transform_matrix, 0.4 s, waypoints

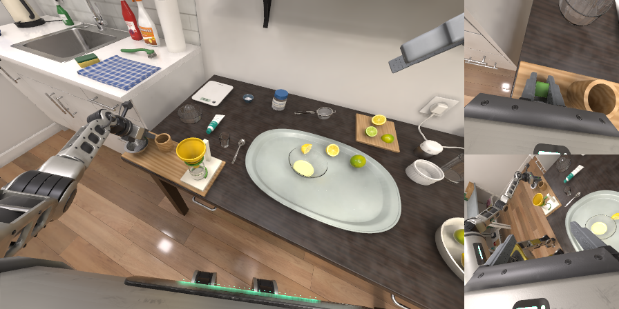R 375 -197 471, 12 73 -68, 74 -52 -43, 110. L 593 425 37, 53 -19 -83, -34 -94 0, 21. Base. Head 6 52. Camera 115 8 566, 61 7 -79, 11 -99 0
right matrix: 0.661 0.741 0.120 0.375 0.451 -0.520 0.726 -0.197 0.600 -0.425 -0.677 0.471; gripper: 0.110
left matrix: 0.780 -0.336 0.527 0.593 -0.276 -0.942 -0.191 0.425 0.561 0.004 -0.828 0.037; gripper: 0.021
base: 0.000 0.000 0.000
head: 0.106 0.909

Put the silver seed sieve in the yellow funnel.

right matrix: 0.660 0.741 0.121 0.374 0.451 -0.520 0.726 -0.197 0.601 -0.425 -0.677 0.471
left matrix: 0.781 -0.335 0.527 0.594 -0.276 -0.942 -0.191 0.415 0.560 0.004 -0.828 0.107; gripper: 0.001
